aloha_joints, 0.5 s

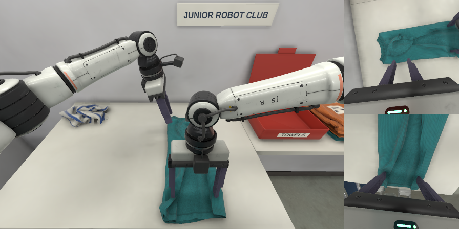R joints 106 22 -114 109 -68 71 -102, 337 -63 811, -21 0 -98, 0 -100 0, 109. L joints 89 11 -78 58 92 -89 -43, 578 13 886, 0 -25 -97, -100 0 0, 40. Torso joints 270. Base. Head 0 40. Camera 155 0 1249, 76 0 -64, 0 -100 0
[1.546, 0.184, -1.359, 1.008, 1.607, -1.545, -0.746, 0.31, 1.855, 0.378, -1.989, 1.902, -1.182, 1.236, -1.782, 0.86, 0.270, 0.000, 0.000, 0.000, -0.001, 0.701]

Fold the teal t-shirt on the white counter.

[1.546, 0.183, -1.359, 1.007, 1.607, -1.545, -0.746, 0.31, 1.835, 0.372, -2.003, 1.899, -1.207, 1.218, -1.778, 0.90, 0.270, 0.000, 0.000, 0.000, -0.002, 0.701]
